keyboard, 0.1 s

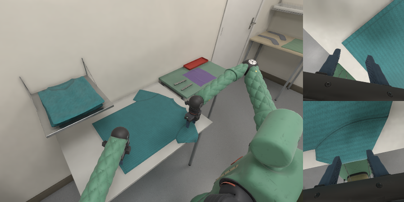R 275 898 752, 0 100 1, 80 -1 60, 55. L -161 862 478, -5 100 1, 24 0 97, 55. Base. Camera 990, 0 67 74, 100 0 0

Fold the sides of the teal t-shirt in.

R> d2 f8 s7 x1 L> d2 f17 w1 q1 l1 x1
